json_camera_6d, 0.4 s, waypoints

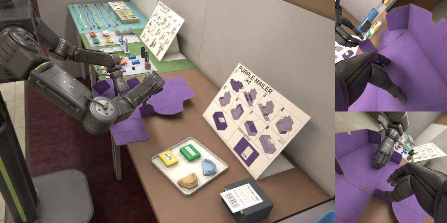R -110 -44 1249, -11 75 65, -27 -65 71, 22, tips 12 22 105, 18 57 105, 3 56 105, -10 57 102, -23 58 92. L -235 -53 1386, -4 81 58, -57 -50 66, 81, tips 13 10 103, 18 -89 104, 4 -89 105, -11 -90 102, -24 -87 86. Base. Camera 807, 6 -80 -59
{"right": {"position": [-0.110, -0.044, 1.249], "rotation": [-0.957, 0.095, -0.275, -0.269, -0.651, 0.710], "gripper": 0.022, "thumb": [0.012, 0.022, 0.105], "index": [0.018, 0.057, 0.105], "middle": [0.003, 0.056, 0.105], "ring": [-0.010, 0.057, 0.102], "little": [-0.023, 0.058, 0.092]}, "left": {"position": [-0.235, -0.053, 1.386], "rotation": [-0.823, 0.304, -0.480, -0.567, -0.499, 0.656], "gripper": 0.081, "thumb": [0.013, 0.010, 0.103], "index": [0.018, -0.089, 0.104], "middle": [0.004, -0.089, 0.105], "ring": [-0.011, -0.090, 0.102], "little": [-0.024, -0.087, 0.086]}, "base": [0.000, 0.000, 0.000]}

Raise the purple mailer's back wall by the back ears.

{"right": {"position": [-0.092, -0.056, 1.249], "rotation": [-0.945, 0.042, -0.323, -0.271, -0.651, 0.709], "gripper": 0.022, "thumb": [0.012, 0.022, 0.105], "index": [0.018, 0.057, 0.106], "middle": [0.003, 0.056, 0.105], "ring": [-0.010, 0.057, 0.102], "little": [-0.023, 0.059, 0.092]}, "left": {"position": [-0.236, -0.049, 1.390], "rotation": [-0.822, 0.300, -0.485, -0.567, -0.516, 0.642], "gripper": 0.081, "thumb": [0.012, 0.011, 0.103], "index": [0.018, -0.090, 0.104], "middle": [0.002, -0.085, 0.107], "ring": [-0.011, -0.090, 0.102], "little": [-0.023, -0.088, 0.085]}, "base": [0.000, 0.000, 0.000]}
